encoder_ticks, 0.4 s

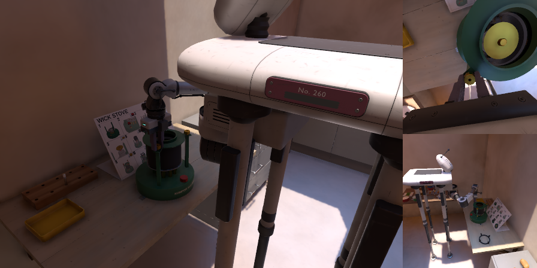R joints 79 98 -73 139 -73 95 65, 541 -42 243, 1 0 -100, -5 -100 0, 23. Torso joints 686. Base. Camera -98 585 725, 52 -74 -44, -81 -59 3
2944,3160,1214,3629,1221,3128,2788,23,686,0,0,2048

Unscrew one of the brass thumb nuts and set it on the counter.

2934,3135,1223,3627,1211,3156,2144,0,685,0,0,2048
